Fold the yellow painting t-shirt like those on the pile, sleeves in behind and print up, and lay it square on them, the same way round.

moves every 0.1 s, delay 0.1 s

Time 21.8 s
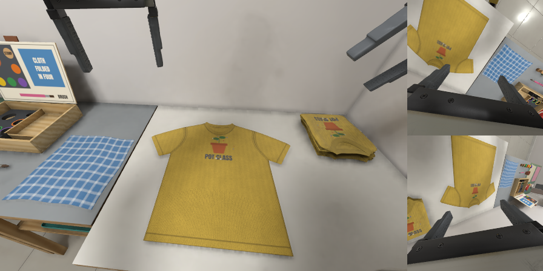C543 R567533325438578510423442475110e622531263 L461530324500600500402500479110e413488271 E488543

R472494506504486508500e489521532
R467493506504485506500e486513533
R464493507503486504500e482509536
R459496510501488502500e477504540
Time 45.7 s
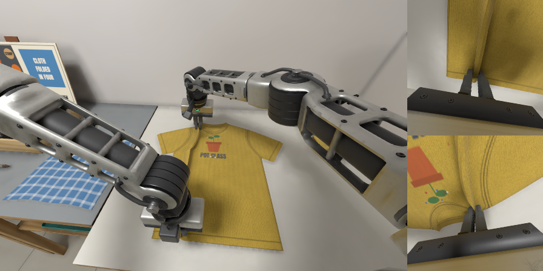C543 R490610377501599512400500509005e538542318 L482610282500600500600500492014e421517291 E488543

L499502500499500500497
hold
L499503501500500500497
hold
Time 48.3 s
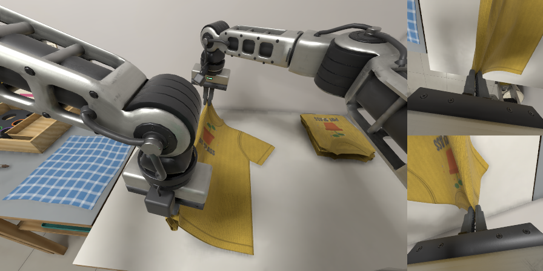C543 R500579376491598516403488520004e556527318 L480579283487599503597513480004e420500283 E488543

R517467500502509507500 L488468509502509507500
R517468501502510507500 L485468512502510507500
R516469503502511507500 L484469514502511507500e492486487
R515471504502511506500 L482471518502511506500
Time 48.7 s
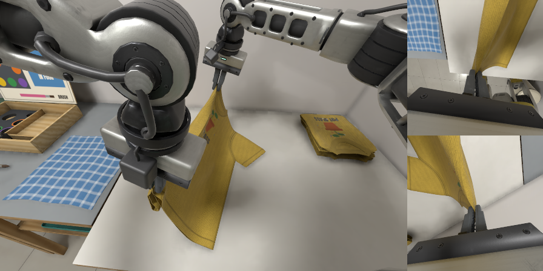C543 R507565376484596521408477533004e567521316 L475564287478597507591523467004e417494278 E488543

R516472505502511506500 L481472520503511506500
R515473505502511506500 L481474522504511506500
R515475505502512506500 L482475524504512506500
R514476505503512506500 L482476526503512506500
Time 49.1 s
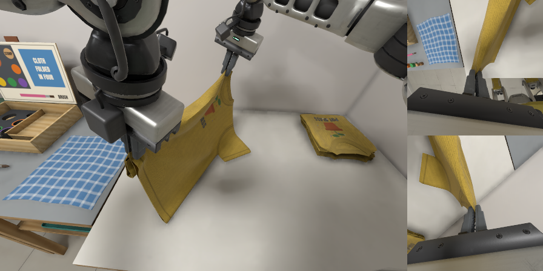C543 R513553378479594527418468547004e573518313 L467553296472595516582533453004e413490273 E488543

R513477506503511506500 L482477527504512506500
R512478506503511506500 L483479528504511506500
R512480506503511505500 L483480529504511505500
R511481507504510505500 L484481531504511505500
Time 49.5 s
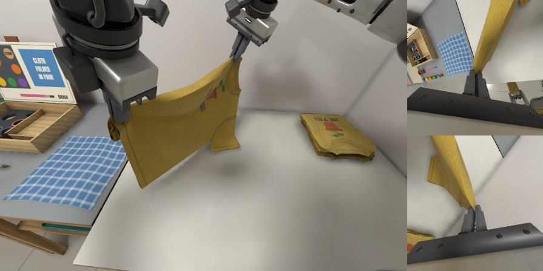C543 R519543381476591535430459558004e578515311 L459543308467591526570542442004e409490271 E488543

R510481507504510505500 L485481532505511504500
R510483507504510505500 L486483532504511504500e496499496
R510484508503510504500 L487484533504511504500
R510485508503510504500 L488485534505511504500
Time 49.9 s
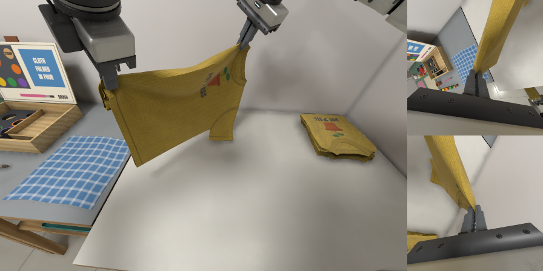C543 R524535384475587543442451565004e581513309 L453535322467587536557549434003e406490269 E488543

R509486508504510504500e505492494 L489486535505511503500
R509488508504509504500e505494495 L490488536505510503500
R509488508504509505500 L491489537505510503500
R509490509504509504500 L493490537505510503500
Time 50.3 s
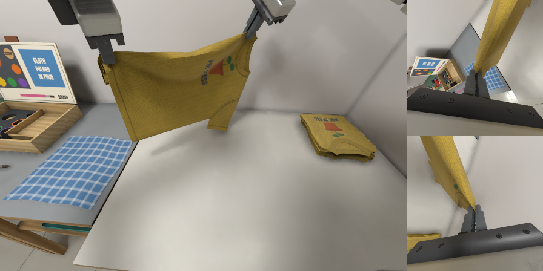C543 R528529387477583551455444570004e582510307 L448529337469583547544556430003e406491270 E488543

R509491509504509504500 L493491538505510503500
R509492509504509504500 L494492538505510503500
R509492509505509503500 L496493538505510502500
R509493509505508503500 L497493538505510502500
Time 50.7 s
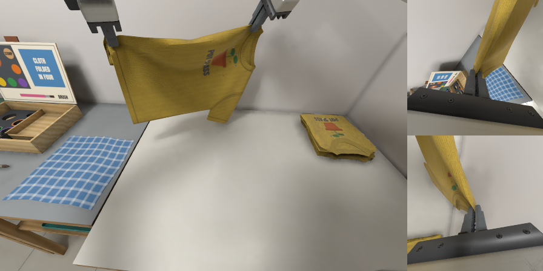C543 R531526391479578559468437571004e584510306 L445526353474578556531562428003e407494273 E488543

R508493509504508503500 L497493537505510502500
R506495508503507503500 L499495534505509501500
R505496508503506502500 L500496530505507501500
R505498507503505502500 L500497525504506501500
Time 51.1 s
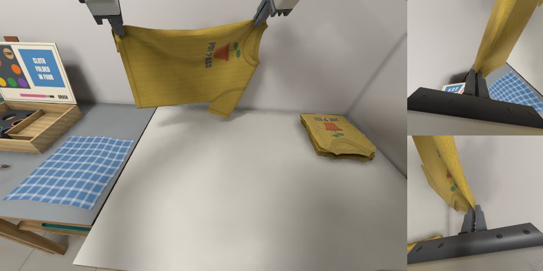C543 R534523395483574565479432571004e584510306 L444523369481574565520567429003e410498277 E488543

R504499505503504502500 L500499521503505500500
R503500504502503501500 L500499515502504500500
R502500503501502500500 L501499510
L500500505501501500500
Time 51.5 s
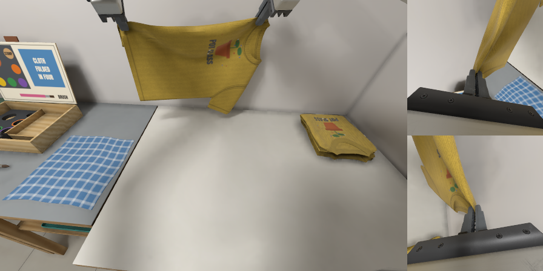C543 R536523397485571569484430569004e585510306 L444523376484571568515570430003e413500281 E488543

L500500502
hold
hold
hold
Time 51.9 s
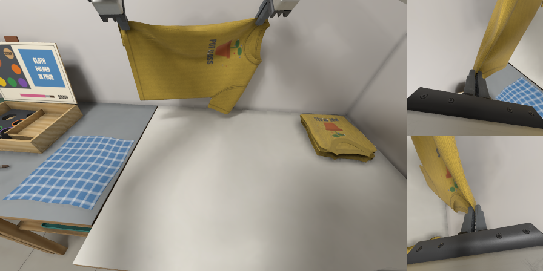C543 R536523397486571569484430569004e585510306 L444523378485571569515571431003e414501281 E488543

hold
hold
hold
hold
hold
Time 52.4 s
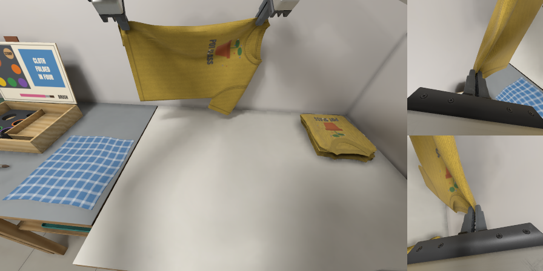C543 R536523397486571569484430569004e585510306 L444523378485571569515571431003e414501281 E488543

hold
hold
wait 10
R500503499 L499503498
R501506497 L499507496
